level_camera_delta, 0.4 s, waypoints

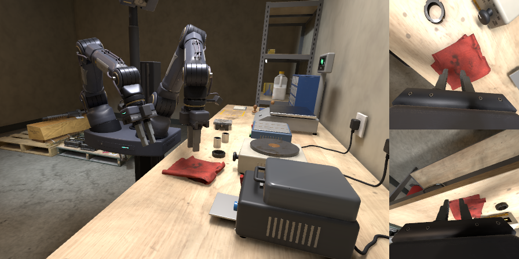R -145 239 697, 35 91 -24, 57 0 82, 24. L 4 242 673, 0 100 0, 43 0 -90, 30. Camera 321, 1 27 96, 100 -3 0

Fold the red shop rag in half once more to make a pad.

R488505468495493497504 L498515538500457500497
